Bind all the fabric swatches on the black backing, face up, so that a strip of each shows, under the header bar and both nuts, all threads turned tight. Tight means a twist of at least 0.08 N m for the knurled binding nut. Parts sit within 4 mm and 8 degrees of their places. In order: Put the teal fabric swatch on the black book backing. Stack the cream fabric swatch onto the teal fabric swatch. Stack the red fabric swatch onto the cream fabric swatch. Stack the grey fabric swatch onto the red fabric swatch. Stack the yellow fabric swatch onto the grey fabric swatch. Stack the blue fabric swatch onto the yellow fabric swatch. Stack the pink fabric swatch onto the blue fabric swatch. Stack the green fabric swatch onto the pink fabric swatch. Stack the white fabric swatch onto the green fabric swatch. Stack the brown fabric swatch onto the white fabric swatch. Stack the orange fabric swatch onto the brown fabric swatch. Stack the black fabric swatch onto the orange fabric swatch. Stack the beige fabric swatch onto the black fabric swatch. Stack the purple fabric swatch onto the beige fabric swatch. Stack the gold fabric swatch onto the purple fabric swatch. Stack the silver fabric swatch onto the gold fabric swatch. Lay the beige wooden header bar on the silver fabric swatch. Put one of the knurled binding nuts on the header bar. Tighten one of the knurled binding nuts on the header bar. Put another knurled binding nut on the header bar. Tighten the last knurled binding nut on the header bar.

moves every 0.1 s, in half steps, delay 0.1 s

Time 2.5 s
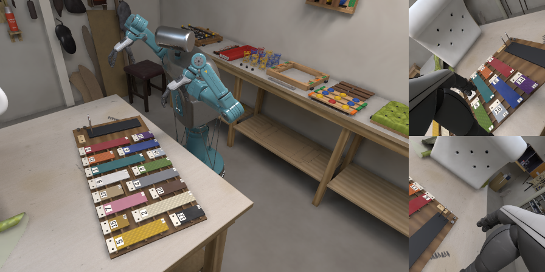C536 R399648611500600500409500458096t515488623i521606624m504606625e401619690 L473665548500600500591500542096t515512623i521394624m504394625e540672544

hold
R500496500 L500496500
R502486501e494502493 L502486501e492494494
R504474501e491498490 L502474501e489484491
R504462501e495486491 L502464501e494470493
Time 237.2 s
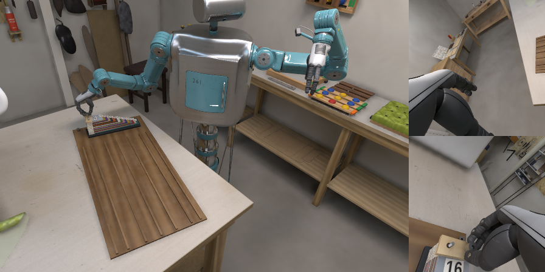C536 R355701570500600499401500516010t514533624i524558625m506558625e427680612 L597605487500600500523500597096t515512623i521394624m504394625e643609539

R498500501502610499500
R496498501502608499500e489512349
R498498501502604499500e505500318
R503500497501586498500e506484336
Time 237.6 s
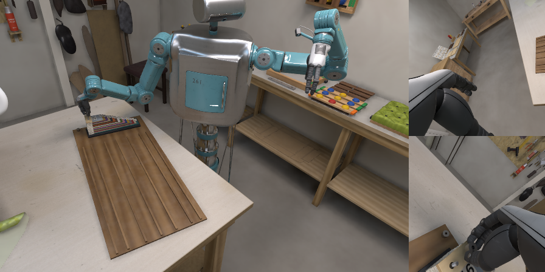C536 R355701571499600499442500582010t514532624i524558625m506558625e426683581 L597605487500600500523500597096t515512623i521394624m504394625e643609539

R503500495501564498500e495472385
R501500498501536498500
R501500498501514498500
hold
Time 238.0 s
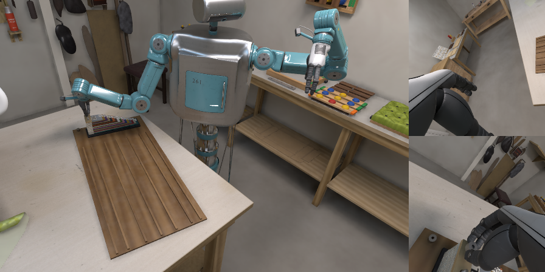C536 R355701570499600500479500598010t515533624i524559625m506558625e426679567 L597605487500600500523500597096t515512623i521394624m504394625e643609539

Rt501506499i499495499m500497499
Rt501505499i499496499
R501500498499498498500t500502500i500498500m500499500e506500490
R501500498500496500500t500499500i500500499m500500499e509500487
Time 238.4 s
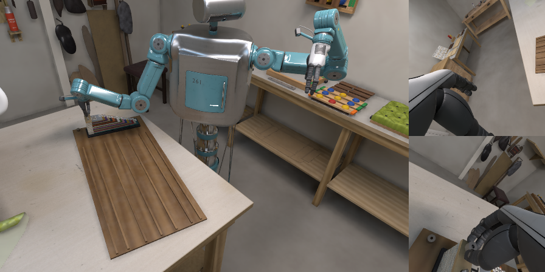C536 R355701570500600500479500598011t515533624i524559626m506559625e426679566 L597605487500600500523500597096t515512623i521394624m504394625e643609539

R501500498500494500500i500501500m500501500e508500492
R502500499500494500500t500498499i499501499m500501499
R500494500499482498500t500497500i499502500m500502500
R500486500499468498500t500494500i500505500m500506500
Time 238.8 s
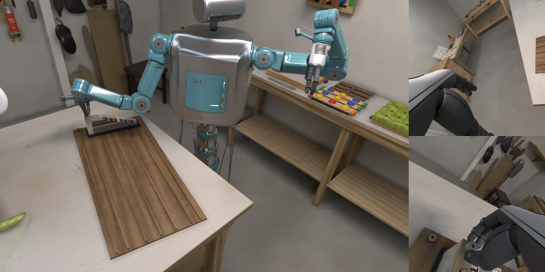C536 R355700570500600500472500596015t515531624i524562625m506561625e427679566 L597605487500600500523500597096t515512623i521394624m504394625e643609539

R500488500500444500500t500496500i500506500m500507500
R500496500500424500500t500497500i500504500m500505500
R500500500500408500500m500502500e537528579
R500500500500398500500
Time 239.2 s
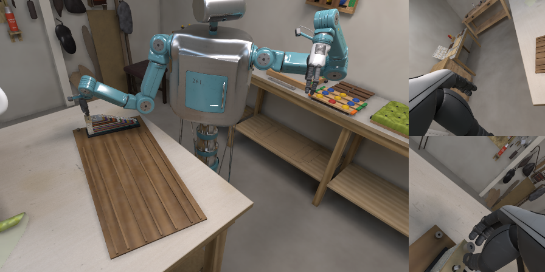C536 R355699570500600500435500576025t515527624i524567625m506568625e433684577 L597605487500600500523500597096t515512623i521394624m504394625e643609539

R500500500500394500500
R500500500498394501500e514506602
R500500500498394501500
R499500502498394501500
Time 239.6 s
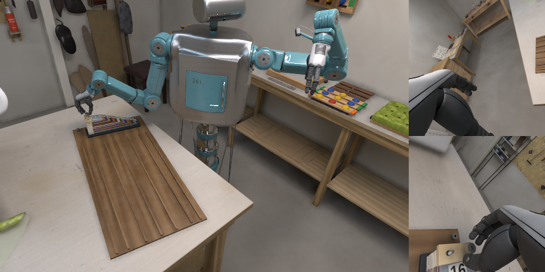C536 R355699570500600501400500509026t515527624i524567625m506568625e436686598 L597606486500600501523499597096t515512623i521394624m504394625e643609539

R499500502498394501500
R500500500499394498500
R500500500499394498500
R498500501498394499500e441454556
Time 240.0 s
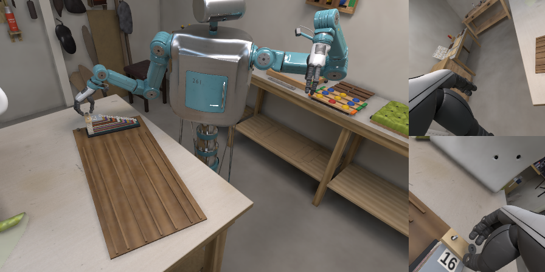C536 R355699570500600501423501436026t515527624i524567625m506568625e429679617 L597605487500600500523500597096t515512623i521394624m504394625e643609539

R498498501498394499500
R498498501498394499500
R498500501500394500500e418448504
R500500500500394500500
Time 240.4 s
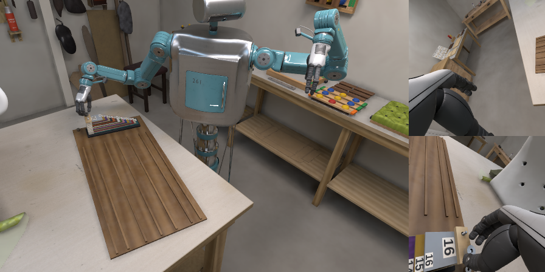C536 R355699570500600500490500400026t515527624i524567625m506568625e414668622 L597605487500600500523500597096t515512623i521394624m504394625e643609539

R499498498500392500500
R500498500500394500500e415420485
R500498500500400500500e417408486
R501500502500410500500e429408483
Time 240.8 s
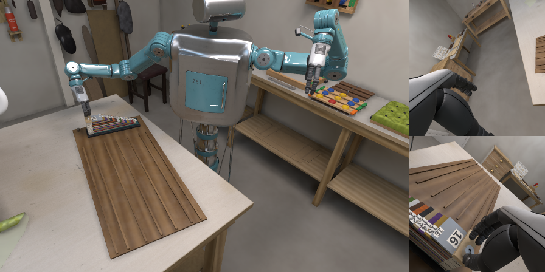C536 R355699570500600500563501422026t515527624i524567625m506568625e396652619 L597605487500600500523500597096t515512623i521394624m504394625e643609539

R500508500498430501500
R500514500500452500500
R500512500500474500500
R498504501500490500500
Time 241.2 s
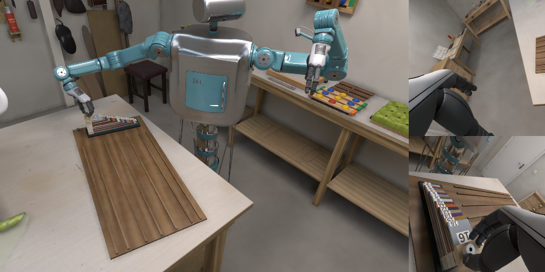C536 R355701570500600500591500460026t515527624i524567625m506568625e389644613 L597605486500600500523500597096t515512623i521394624m504394625e643609539

hold
hold
R498500501500504500500t500501500i500498500m500498500
R497500503500506500500t500504500i500495500m500495500
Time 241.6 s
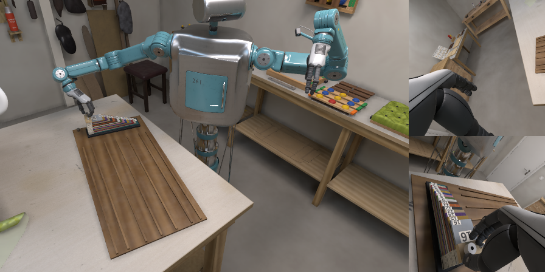C536 R355701570500600500592500460026t515527624i524567625m506568625e389644613 L597605487500600500523500597096t515512623i521394624m504394625e643609539

R497500503500508500500i500495500
R498500501500508500500t500504500i500495500m500495500
R500500500500508500500t500503500i500495500m500495500
R502500499500506500500t500503500i500495500m500495500
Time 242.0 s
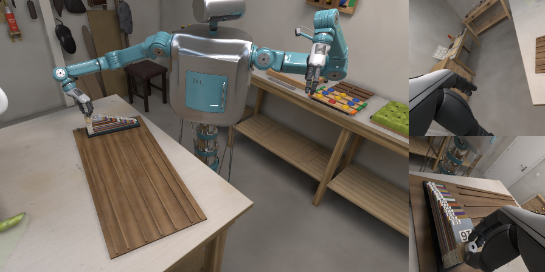C536 R355701570500600500589500455016t515531624i524561626m506562625e390645614 L597605487500600500523500597096t515512623i521394624m504394625e643609539

R502500499500506500500t500498500i500494500m500495500e502496508
R500500500500510500500t501500500i500498500m500499500
R498500501500526500500t501507499i499497499m500498499
R500502500500546500500t501514496i498494497m500495497
